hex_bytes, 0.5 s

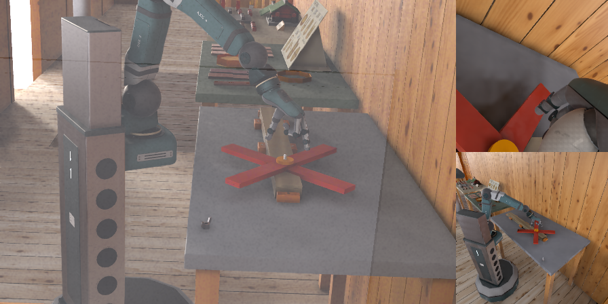R 183 581 1803, 0 100 0, 80 0 -60, 72, tips 16 -13 123, 15 106 124, 6 44 75. Base. Camera 1509, 2 32 95, 100 -5 0

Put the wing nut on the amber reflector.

45785E7E97ED7F19BE8847F98ED80E801701815800800800800800800
